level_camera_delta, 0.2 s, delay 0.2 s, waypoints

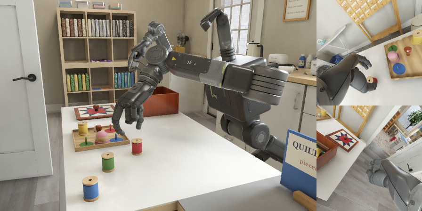R -106 135 1415, 0 100 0, -93 0 -36, 0, tips 33 78 94, 29 110 121, 6 40 64, -10 37 59, -22 38 55. L -85 254 704, -1 100 0, 73 0 68, 51, tips 15 -14 124, 24 -80 126, 7 -79 125, -10 -40 65, -22 -39 59. Base. Camera 328, 0 25 97, 100 0 0

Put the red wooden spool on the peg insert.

R501500499500500500500t500500501i500500500m500500500r500500500l500500500 L524511483499500499499t500501500i500500500m500500500r500500501l500500500 B500500500
